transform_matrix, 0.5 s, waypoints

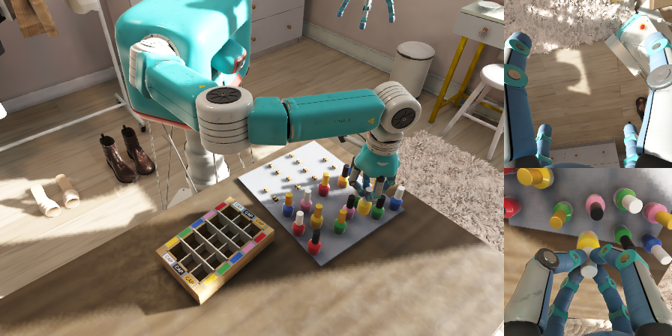R 574 -336 130, 0 0 -100, 94 33 0, 10, tips 0 -11 122, 12 0 123, 0 13 122, -11 0 123. L 477 194 301, 0 0 -100, 0 -100 0, 126, tips 0 73 123, 73 0 123, 0 -73 123, -73 0 123. Base. Camera 518 -907 692, -25 69 -68, 94 33 -1
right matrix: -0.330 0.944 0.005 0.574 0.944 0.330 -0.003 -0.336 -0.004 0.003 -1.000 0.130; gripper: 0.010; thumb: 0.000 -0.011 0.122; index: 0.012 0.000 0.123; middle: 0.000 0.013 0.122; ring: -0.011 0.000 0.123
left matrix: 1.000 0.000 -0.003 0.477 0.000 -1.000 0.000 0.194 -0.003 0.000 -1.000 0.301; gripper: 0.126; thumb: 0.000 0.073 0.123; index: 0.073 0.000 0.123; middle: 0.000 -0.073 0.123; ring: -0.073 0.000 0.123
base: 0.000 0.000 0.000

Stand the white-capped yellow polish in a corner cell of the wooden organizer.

right matrix: -0.330 0.944 0.003 0.470 0.944 0.330 -0.003 -0.399 -0.004 0.002 -1.000 0.173; gripper: 0.000; thumb: 0.000 0.003 0.114; index: -0.010 0.000 0.108; middle: 0.000 -0.008 0.110; ring: 0.010 0.000 0.109
left matrix: 1.000 0.000 -0.001 0.476 0.000 -1.000 0.001 0.194 -0.001 -0.001 -1.000 0.302
